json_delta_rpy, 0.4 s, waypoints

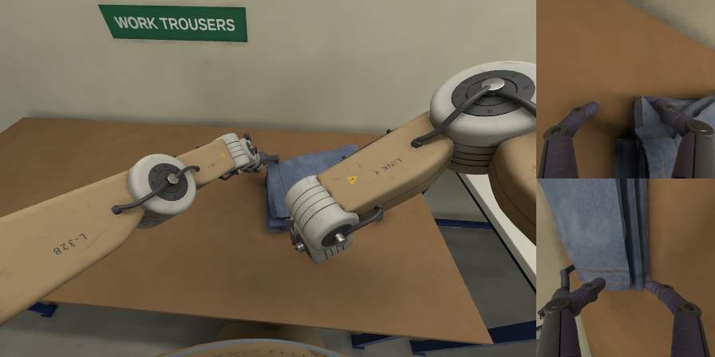R 400 -47 919, 61 10 -79, -79 4 -61, 54, tips 0 -36 146, 0 35 147. L 648 51 854, 61 -22 -77, 15 -91 38, 75, tips 0 46 146, 0 -45 147. Base. Head 3 49. Camera 97 4 1414, 66 4 -75, 6 -100 0

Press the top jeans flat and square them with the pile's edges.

{"right": {"position": {"x": -0.3, "y": -0.1, "z": -13.0}, "rotation": {"roll": -4.0, "pitch": -2.1, "yaw": 6.0}, "thumb": {"thumb_x": 0.0, "thumb_y": -0.5, "thumb_z": -0.1}, "index": {"index_x": 0.0, "index_y": -0.7, "index_z": -0.6}}, "left": {"position": {"x": -1.4, "y": 0.6, "z": -1.9}, "rotation": {"roll": 0.4, "pitch": 0.2, "yaw": -0.1}, "grip": 0.57, "thumb": {"thumb_x": 0.0, "thumb_y": -3.6, "thumb_z": 0.1}, "index": {"index_x": 0.0, "index_y": 0.1, "index_z": 0.0}}}
